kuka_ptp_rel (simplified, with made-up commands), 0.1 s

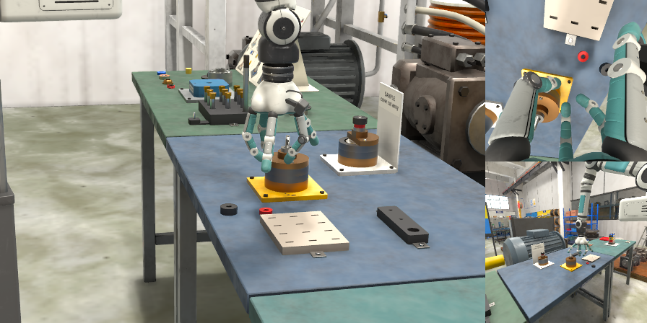R joints 13 53 117 1 10 -141, 468 -96 102, 0 0 -100, -59 81 0, 37, tips 0 -27 146, 106 -35 135, 15 21 146, -16 21 146, -106 -34 135. Torso joints 913. Base. Camera -222 -1446 542, 40 87 -29, 91 -41 2

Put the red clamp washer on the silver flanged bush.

PTP_REL {A1 1.92, A2 2.04, A3 -0.30, A4 0.80, A5 -1.70, A6 -1.72}
GRIP(49.1)
SET_index({index_x 0.7, index_y -0.3, index_z -1.1})
SET_little({little_x -1.1, little_y -0.6, little_z -1.1})
